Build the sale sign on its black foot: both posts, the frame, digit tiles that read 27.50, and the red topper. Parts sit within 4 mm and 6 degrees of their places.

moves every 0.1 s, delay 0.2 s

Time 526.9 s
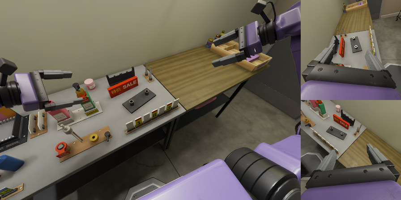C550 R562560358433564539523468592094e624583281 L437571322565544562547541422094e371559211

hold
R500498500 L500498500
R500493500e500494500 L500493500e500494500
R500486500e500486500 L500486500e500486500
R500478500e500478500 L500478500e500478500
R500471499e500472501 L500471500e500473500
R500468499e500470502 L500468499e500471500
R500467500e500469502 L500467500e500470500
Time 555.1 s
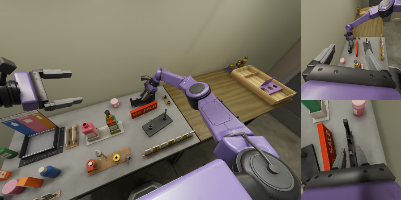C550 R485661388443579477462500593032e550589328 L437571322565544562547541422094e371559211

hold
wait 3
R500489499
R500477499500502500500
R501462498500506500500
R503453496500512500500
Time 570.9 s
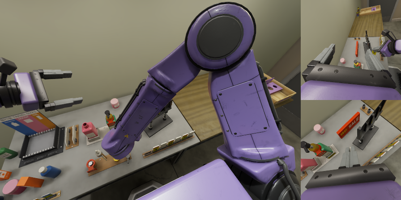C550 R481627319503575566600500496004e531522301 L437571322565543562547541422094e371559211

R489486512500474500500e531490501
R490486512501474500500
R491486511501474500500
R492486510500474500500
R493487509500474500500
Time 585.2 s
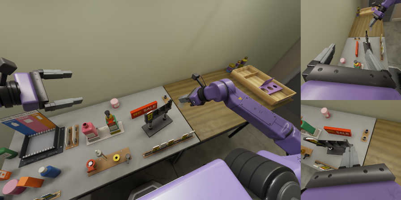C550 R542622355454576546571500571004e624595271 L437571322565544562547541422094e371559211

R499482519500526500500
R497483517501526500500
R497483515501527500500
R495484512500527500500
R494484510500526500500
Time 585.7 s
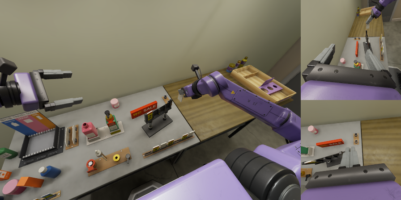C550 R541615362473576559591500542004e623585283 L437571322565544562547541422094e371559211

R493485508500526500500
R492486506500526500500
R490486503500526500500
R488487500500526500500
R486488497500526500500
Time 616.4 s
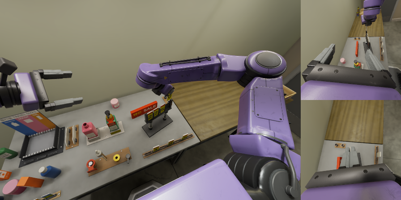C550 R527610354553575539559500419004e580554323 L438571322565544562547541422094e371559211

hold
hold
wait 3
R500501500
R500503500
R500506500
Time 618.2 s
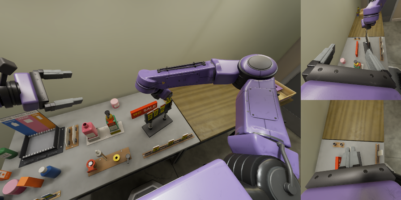C550 R526616354553575538558500419004e579558324 L437571322565544562547541422094e371559211

R500508500
R500508500
R500508500
R500508500
R500508499
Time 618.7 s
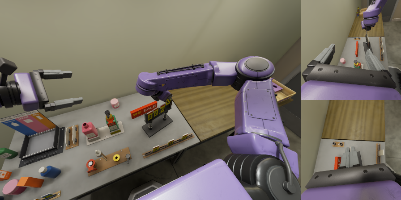C550 R526620355553575539558500419004e579560325 L437571322565544562547541422094e371559211

R500508500
R500507500
R500507500
R500508500
R500508500
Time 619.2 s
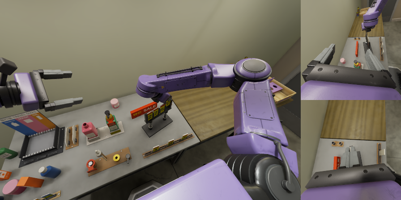C550 R526622355553575538558500419004e579562325 L437571322565544562547541422094e371559211

R500508500
R500508500
R500508500
R500508500
R500508500
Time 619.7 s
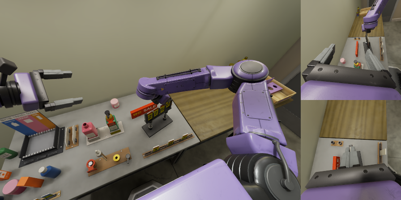C550 R526626355553575538558500419004e578564325 L437571322565544562547541422094e371559211

R500507500
R500507500
R500508500
R500507499
R500505499
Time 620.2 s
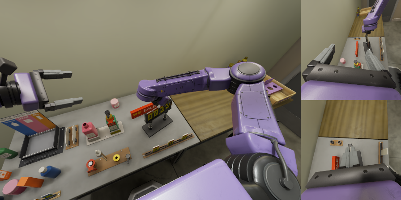C550 R526629355553575539559500419004e578565326 L437571322565544562547541422094e371559211

hold
R500501500
hold
hold
R500501500500501500536
hold
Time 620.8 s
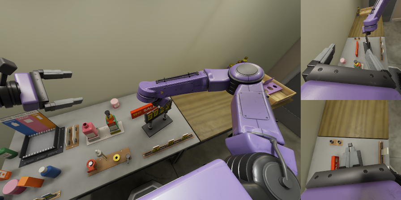C550 R526630355553575539559500419004e578566326 L437571322565543562547541422094e371559211

hold
hold
hold
hold
hold
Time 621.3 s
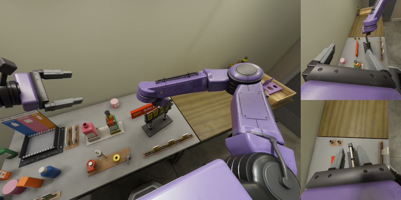C550 R526630354553575538558500418040e577566326 L437571322565544562547541422094e371559211

hold
R500490501
R498480501
R489472506500501500500
R476473511500502499500
R460482519501504498500
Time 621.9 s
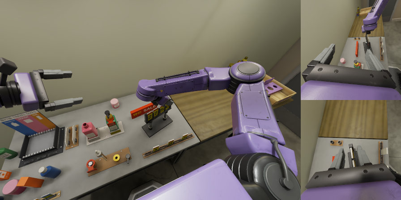C550 R525626355553576538558500418040e577564326 L437571322565544562547541422094e371559211

R448494525501506498500
R441508529502507498500
R440521529502506498500
R447537525502505498500
R457550520501504499500
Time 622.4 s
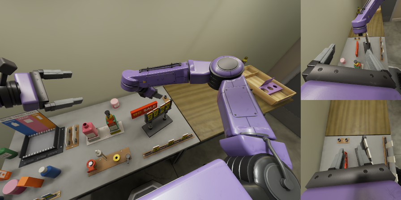C550 R507623364558573535551500414040e555563329 L438571322565544562547541422094e371559211

R470560514501503499500
R482562509
R491554504
R496541501
R499525500
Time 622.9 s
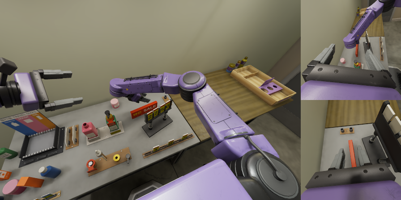C550 R495644370562572532547499412040e537579327 L438571322565544562547541422094e371559211

hold
hold
hold
hold
hold
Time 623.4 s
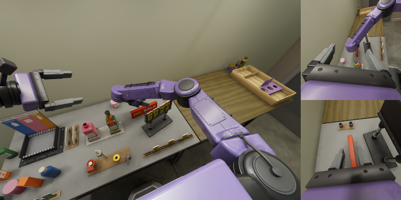C550 R495650370561572533548500412040e536583327 L437571322565544562547541422094e371559211

hold
R503506501
R506513503
R509522505
R511527506
R511526506
R509521504
R506513503
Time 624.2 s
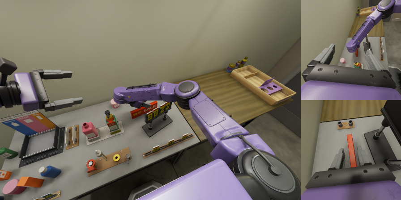C550 R498658372561572533548500412040e537588326 L437571322565544562547541422094e371559211

hold
hold
hold
hold
R500500499500500500460
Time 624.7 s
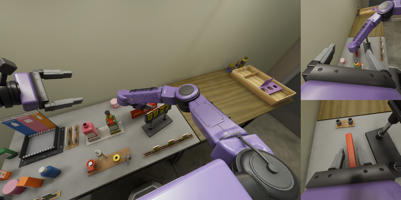C550 R499661373561572533548500412040e538590326 L437571322565544562547541422094e371559211

hold
hold
hold
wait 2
R500490500
R500479500
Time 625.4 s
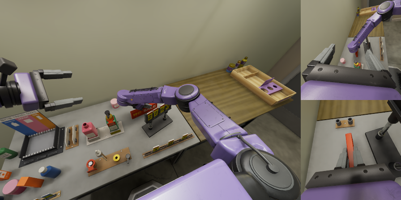C550 R499661372561572533548500412019e538590326 L437571322565544562547541422094e371559211

R501465500
R502456498
R504449496500500500500
R506446493500499500500
R510445490
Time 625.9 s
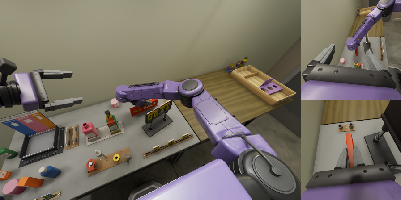C550 R499649372561572533548500412019e541581328 L437571322565543562547541422094e371559211

R513444486500498500500
R518444482500497500500
R523444477499496499500
R529446470499496499500
R533449465499495499500
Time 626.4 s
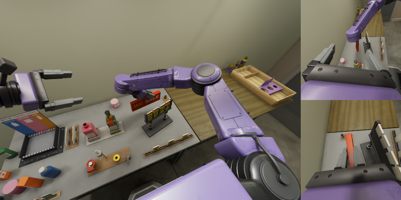C550 R505627367559572536551501414019e551565329 L437571322566543562547541422094e371559211

R536454463499495499500
R535461463499495499500
R529474470499496499500
R521487478
R512496487
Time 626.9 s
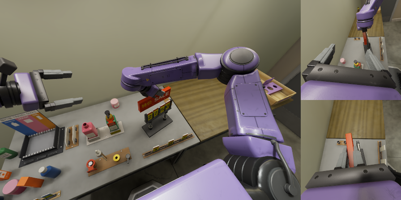C550 R517610353557572539557500418019e568552325 L437571322566543562547541422094e371559211

R506500494
R502500498500500500500
hold
hold
hold
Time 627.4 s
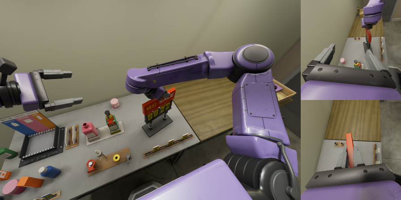C550 R520609350557572540558499419018e571550324 L437571322565544562547541422094e371559211

R500500500
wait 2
R500501500
R500503500
R500506500
R500507500
R500508500
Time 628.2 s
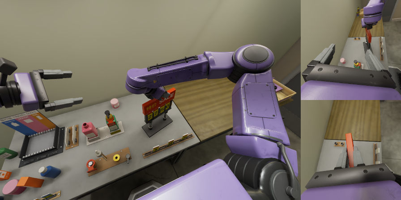C550 R520610350557572540558499419018e571551324 L437571322565544562547541422094e371559211

R500508500
R500508500
R500507500
R500507500
R501508500
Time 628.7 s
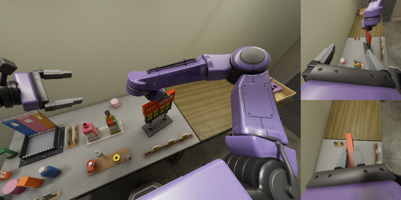C550 R520613350557572540558499419018e571553325 L437571322565544562547541422094e371559211

R501499500
hold
hold
hold
hold
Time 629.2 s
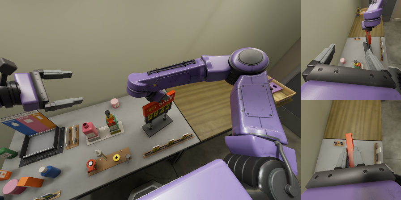C550 R521613350557572540558499419018e571553325 L437571322565544562547541422094e371559211

hold
hold
R500501500
R500503500
R500505499
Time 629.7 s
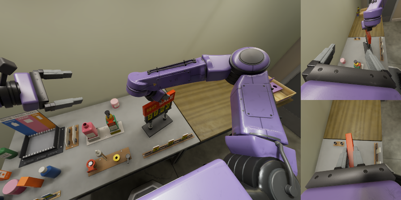C550 R521613350557572540558499419018e571553325 L437571322565544562547541422094e371559211

R500506499
R499507499
hold
R500506500
R500500501
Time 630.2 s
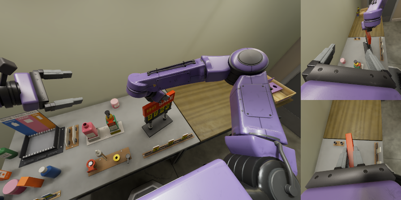C550 R520615351557572540558500419018e570554326 L437571322565543562547541422094e371559211

hold
hold
hold
hold
hold
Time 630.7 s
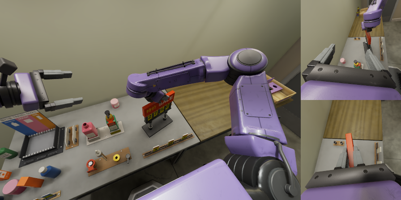C550 R520615350557572540558499419019e570554325 L437571322565544562547541422094e371559211

hold
R501501500500500500518
hold
hold
hold
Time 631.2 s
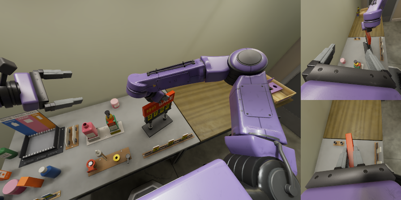C550 R520615350557572540558499419032e570554325 L437571322565544562547541422094e371559211

hold
hold
hold
R500491500
R500482499
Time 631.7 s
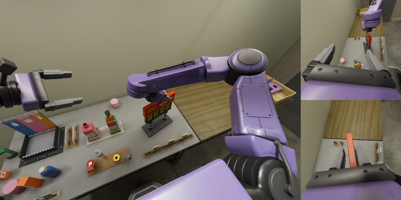C550 R520615350557572540558499419037e570554325 L437571322565544562547541422094e371559211

R498471493e500477492
R495467485e497472490
R490470471e490466488
R486477458e484466487
R483485447e477468488
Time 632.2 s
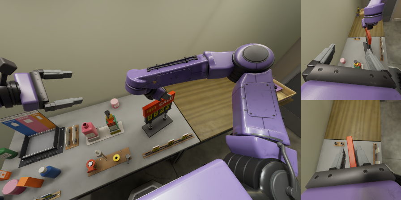C550 R520607348557572540558500419037e570546322 L437571322565544562547541422094e371559211

R481490441e472473489
R480493437e469477490
R480495436499500500500e466480490
R481496439e466484490
R483497445e467487490
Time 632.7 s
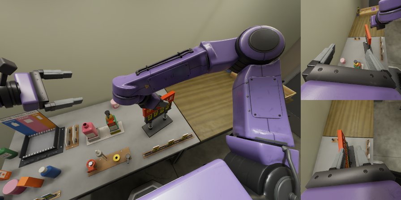C550 R513601327557572541559500419037e559535318 L437571322565544562547541422094e371559211

R487498456e473490491
R490498468e480492493
R494499481
hold
hold
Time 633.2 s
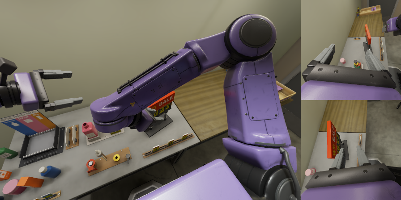C550 R507600309556572540559500419037e549531315 L438571322565543562547541422094e371559211

hold
hold
hold
hold
hold
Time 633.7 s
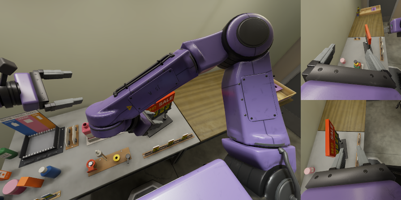C550 R506600307556572540559499419037e549531315 L437571322565544562547541422094e371559211

hold
hold
hold
hold
hold
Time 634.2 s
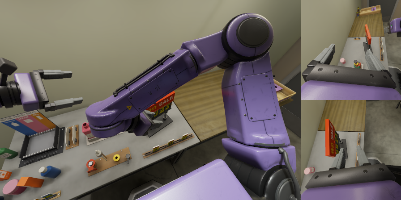C550 R506600307556572540559499419037e549531315 L437571322565544562547541422094e371559211

done
